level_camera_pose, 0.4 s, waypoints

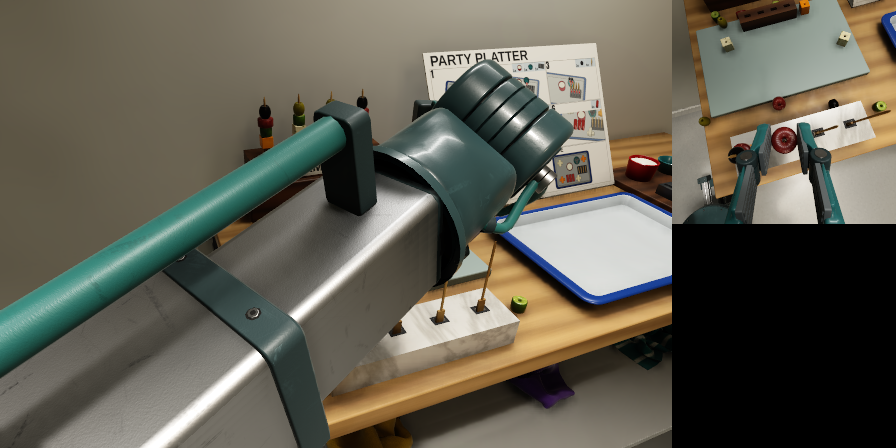R 83 286 424, -8 80 60, 99 0 12, 26. Base. Camera 442, 1 52 86, 100 -3 0
R521572356492580560599500512026 B500500500

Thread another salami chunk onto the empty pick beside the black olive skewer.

R521579356492580560599500512022
